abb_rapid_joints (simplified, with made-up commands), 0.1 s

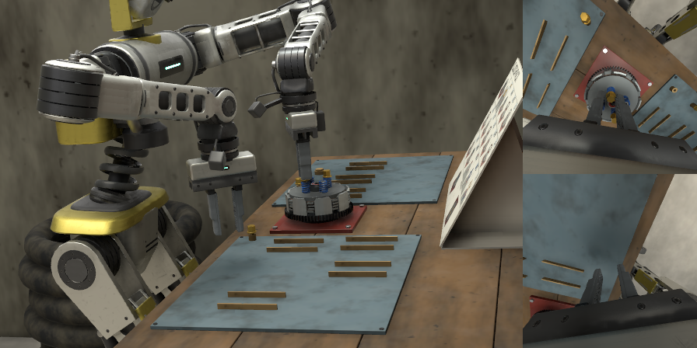R joints 106 70 -119 140 -98 76 -51, 284 -241 62, 0 0 -100, -86 -51 0, 28. L joints 102 12 -105 103 -81 76 111, 366 -14 100, 0 0 -100, -38 92 0, 21. Torso joints 391. Base. Camera 801 -1585 471, -31 93 -22, 95 29 -10
T_ROB_R: MoveAbsJ [105.6,69.9,-119.5,139.8,-98.1,76.3,-51.0], v10, fine, tool0;
T_ROB_R: g_MoveTo 27.6;
T_ROB_L: MoveAbsJ [102.2,12.1,-104.6,103.4,-80.8,75.6,111.1], v10, fine, tool0;
T_ROB_L: g_MoveTo 21.0;
Set_torso [390.9];
Set_base [0.0,0.0,0.0];

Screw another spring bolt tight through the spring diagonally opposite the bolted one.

T_ROB_R: MoveAbsJ [105.6,69.9,-119.4,139.9,-98.0,76.4,-51.0], v10, fine, tool0;
T_ROB_L: MoveAbsJ [104.0,11.7,-106.4,103.5,-79.3,73.9,135.8], v80, fine, tool0;
